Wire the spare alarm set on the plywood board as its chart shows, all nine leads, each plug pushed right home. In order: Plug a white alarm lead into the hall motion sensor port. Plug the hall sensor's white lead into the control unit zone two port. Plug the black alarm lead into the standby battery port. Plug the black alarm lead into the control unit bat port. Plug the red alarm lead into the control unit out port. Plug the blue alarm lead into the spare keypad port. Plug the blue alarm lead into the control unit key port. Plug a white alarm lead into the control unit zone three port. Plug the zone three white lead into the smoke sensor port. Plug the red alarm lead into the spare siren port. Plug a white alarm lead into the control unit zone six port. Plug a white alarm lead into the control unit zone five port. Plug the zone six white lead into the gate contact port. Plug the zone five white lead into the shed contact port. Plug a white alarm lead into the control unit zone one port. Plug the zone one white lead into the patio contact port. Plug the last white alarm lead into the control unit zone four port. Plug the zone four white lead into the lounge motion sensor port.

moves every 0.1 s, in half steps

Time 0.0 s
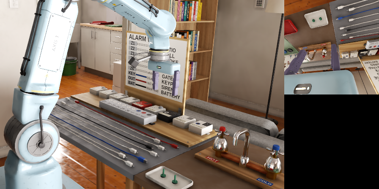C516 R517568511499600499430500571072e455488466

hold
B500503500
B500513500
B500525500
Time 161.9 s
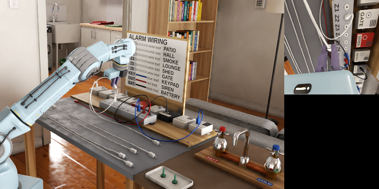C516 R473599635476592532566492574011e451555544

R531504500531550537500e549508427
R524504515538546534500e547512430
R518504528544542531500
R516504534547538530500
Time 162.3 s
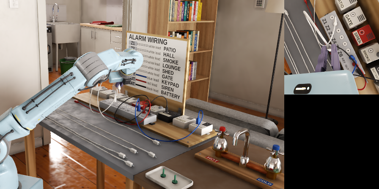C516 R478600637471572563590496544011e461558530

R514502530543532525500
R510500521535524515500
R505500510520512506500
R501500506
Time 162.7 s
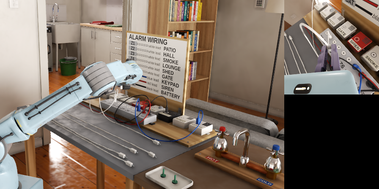C516 R480600642477550583596500527011e467564522

hold
hold
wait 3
R499502502
hold
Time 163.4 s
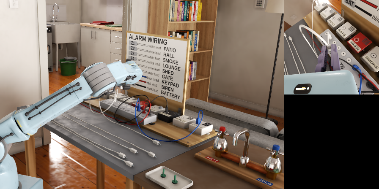C516 R480600642477550584596499527011e468564522

hold
hold
R491502532
R485508564
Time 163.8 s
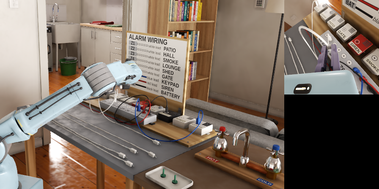C516 R479600647477550583596500527011e467564525

R485522571
R491534556
R493552533
R497560512e518540509
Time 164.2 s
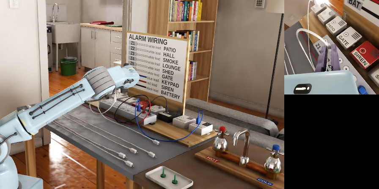C516 R477609657477550583596500527011e466570537

R501558503e519538500
R502552501
R497538501
R500526500
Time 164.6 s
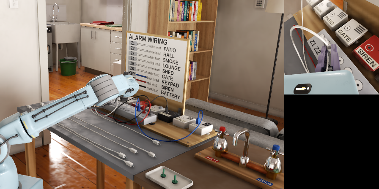C516 R477619657477550584596499527011e469577537

R500518500
R500516500
R500516500
R500522500
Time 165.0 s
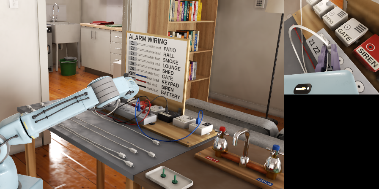C516 R477620657477549584596499527011e470579537

R500526500
R500528500
R499530502
hold
hold
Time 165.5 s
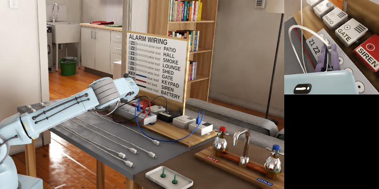C516 R477620657477547585596499527011e471580536

R499520502
R499512502
R498504503
R498500503
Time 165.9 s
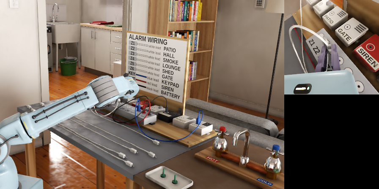C516 R477620657477550584596499527011e470578537

R498504503
R498510503
R499516502
R501522503
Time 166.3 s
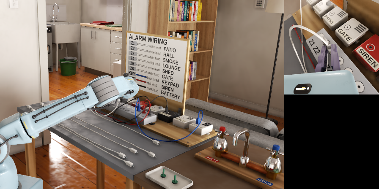C516 R477620658477549584596499527011e470578537

R500526504
R500528504
R500530504
hold
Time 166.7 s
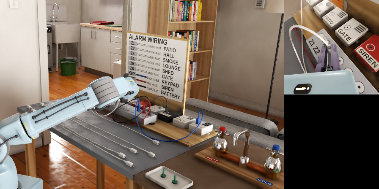C516 R477620657477548585596499527011e470579537

hold
R500520504
R498510503
R500504500
R500500496
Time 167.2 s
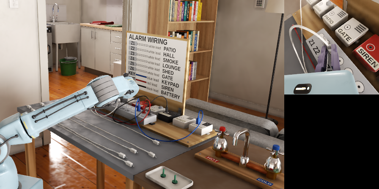C516 R477620658477549584596499527011e470578537

R500504496
R501510498
R500516500
R498520499
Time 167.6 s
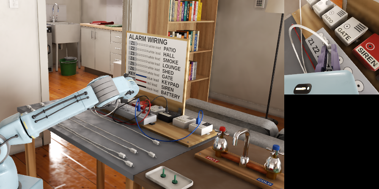C516 R477621657477549584596499527011e470578537

R498518499
R498514499
hold
R498512499
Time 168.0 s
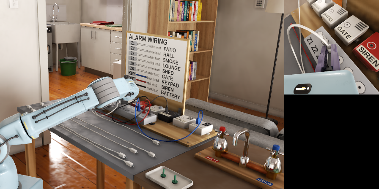C516 R477622657477549584596499527011e470579537

hold
hold
R498520499
R498528499
R498536499
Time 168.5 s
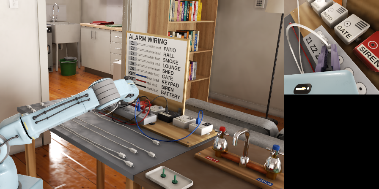C516 R477624657477548585596499527011e471580537

R498534499
R498536499
hold
R498524499
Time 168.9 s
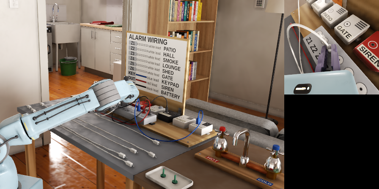C516 R477624657477547585596499526011e471581536

R497514501
R497506501e498498503
R498502499e499498502
R498500499
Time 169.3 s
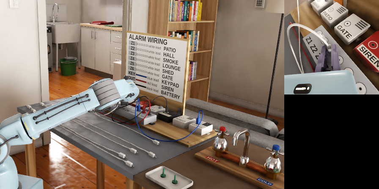C516 R477624657477549584596499527011e471581537

hold
hold
R497500498499500502510
R497500498499500502506
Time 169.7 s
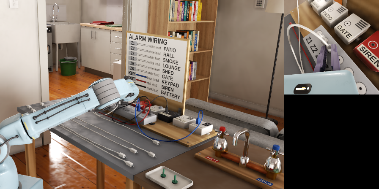C516 R477624657477550584596500527017e471580537

hold
hold
R500500496
R504498490
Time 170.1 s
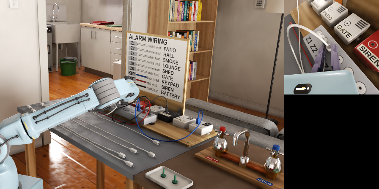C516 R478624657477550584596500527017e471580537

R507492481
R508482472
R510468466
R510454466
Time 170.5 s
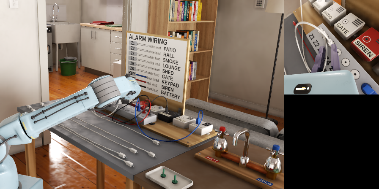C516 R480619650477550584596500527017e471577531

R512438463
R513430461497500498500
R520434446488498490500
R532452423474496481500e465428469
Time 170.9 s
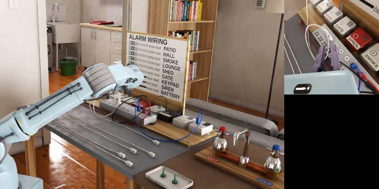C516 R483605640479556580596497528017e468565524

R544474409462494474500e460430474
R547494407456494469500e457438489
R546504409451494469500e457448501
R545506410451492469500
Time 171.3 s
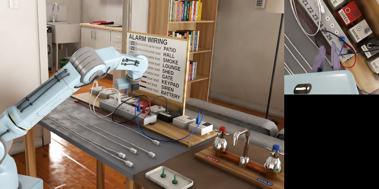C516 R493603619491582556592486535017e459552520

R547506411452490472500
R547508411449490472500
R545510415449490472500
R545510415451490473500
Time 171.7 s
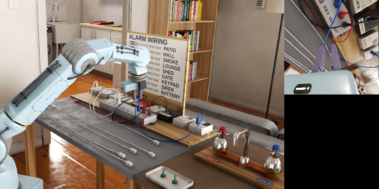C516 R503605600507597523586483549017e452545523

R546512413450490475500
R546516413446490477500
R545524410446490477500e495502518
R548536410447490478500e501506513
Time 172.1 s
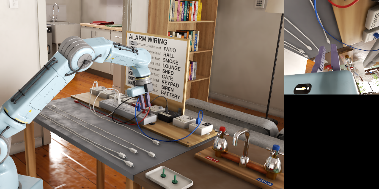C516 R513609581523596486579490561017e449544527

R546554413454490483500
R538570429463492488500
R529570443472496492500
R521556463483496494500
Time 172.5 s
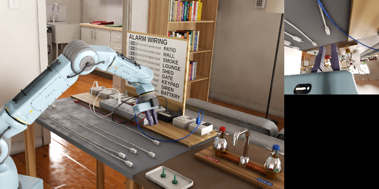C516 R521622566532588465575499566017e451547529

R511534479490498496500
R504516490
hold
hold
hold
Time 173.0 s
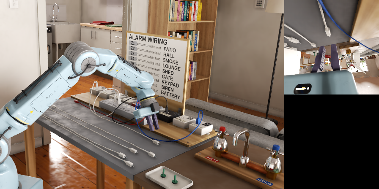C516 R522625564533587463575500566017e452548529

R504516498500502500500
R505532496500504500500
R508542495500506500500
R506544494500506500500
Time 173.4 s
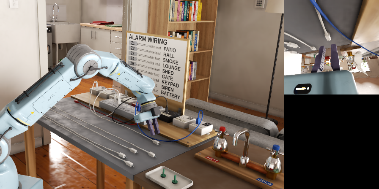C516 R523631564532587462577500564017e455551531

R505542496
R500534500e514516500
R497524501
R498514499
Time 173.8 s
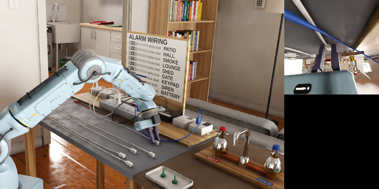C516 R523638563531587461577500563017e457554531

R500506500
hold
hold
R500504500500500500483
R500502500
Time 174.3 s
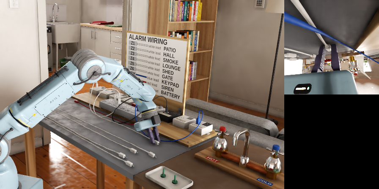C516 R523638563531587461578500563016e457554531

hold
hold
hold
R500480500500494500500
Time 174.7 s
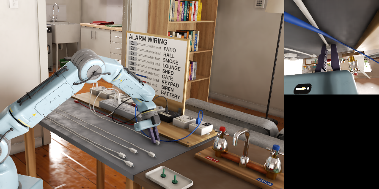C516 R523638563532587461577500563011e457554531

R500458504501484503500
R493440519502468511500
R486440536503452518500
R481444549503440521500e490478475
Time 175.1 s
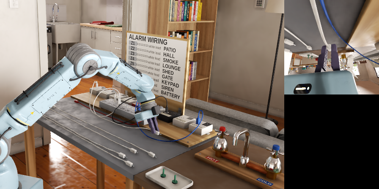C516 R521627567533589470561505579011e454548528

R479450555505434522500e497486475
R479456555504432519500
R476460556504430519500
R476464556504430517500
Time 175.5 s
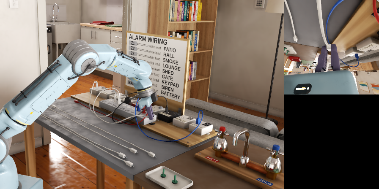C516 R516617579529595489513508599011e453546523

R479466555503430514500
R476470556501428510500e509508496
R476474556499428509500e512514503
R477478554496430507500e512518515
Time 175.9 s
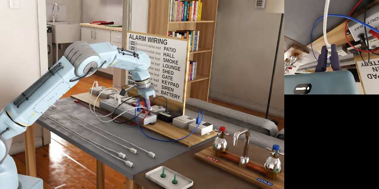C516 R512611592522597504460506591011e454548523

R476480556494428506500
R477486554493428507500
R477488554493430507500
R479492555491430506500
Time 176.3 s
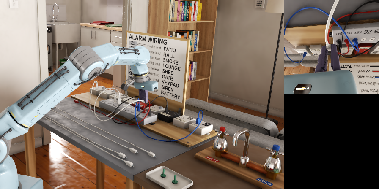C516 R506607604513599509418506557011e456552530

R479494551488430504500
R481498552486428503500
R482498550488430500500
R485500550488430497500
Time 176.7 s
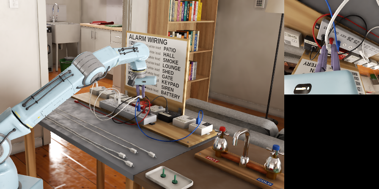C516 R502606615507600505400507507011e455560543

R486498548485430493500
R487500546485430490500
R489500543483432487500
R494502543480434483500
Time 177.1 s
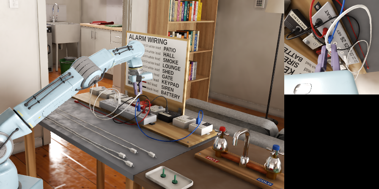C516 R500606625513599498411511455011e450566558

R495502542477434481500
R499504539475436477500
R501506539474438474500
R507508538473440471500e480512520
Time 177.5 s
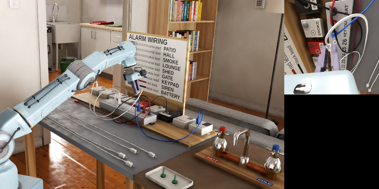C516 R499607634532594491445510417011e442572569

R511510535475442468500
R521518530478446460500
R528520527482450450500
R534522521488456445500
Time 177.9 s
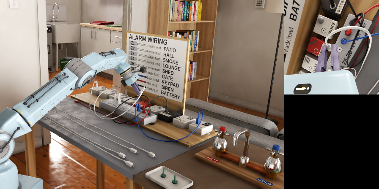C516 R503610641562579494485504401011e441569568

R533524519490460444500
R528522515495468452500
R520518513499476464500e508494488
R512510508500486481500
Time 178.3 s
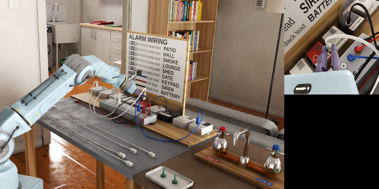C516 R509615645585552510511500401011e442565565

hold
R501500498
hold
R506500499
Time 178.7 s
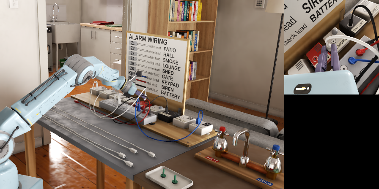C516 R510615645586550511513500401011e442565564

R529502499
R552506497
R550516496
R533522500501500498500
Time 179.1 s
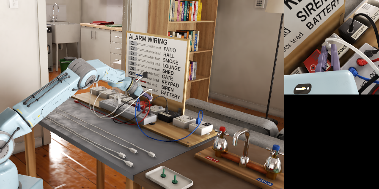C516 R518617644586551511513500401011e446570565

R516522501
R504520500
R500514500
R499514502
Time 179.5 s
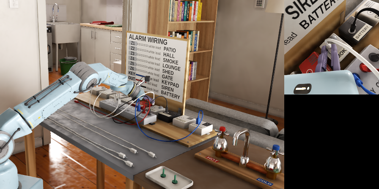C516 R520621644586550511513500401011e447573566

R500514500
R500514500
R498514499
R498516499
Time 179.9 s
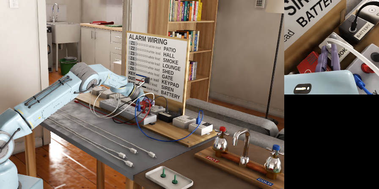C516 R520623644586549512513500401011e447574566

hold
hold
hold
R500518500
R500526500
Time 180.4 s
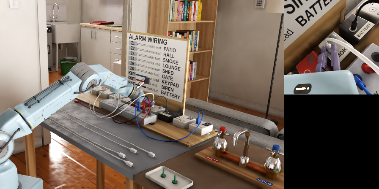C516 R520624644587549512513501401011e447574566

R500534500
R500538500e512518500
R500532500
R500530500
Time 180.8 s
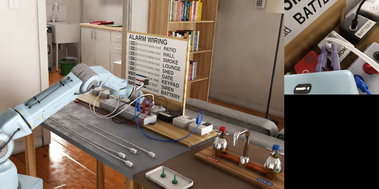C516 R520625645587547512513501401011e448575566

R500520500
R500510500
R500502500
R500498500
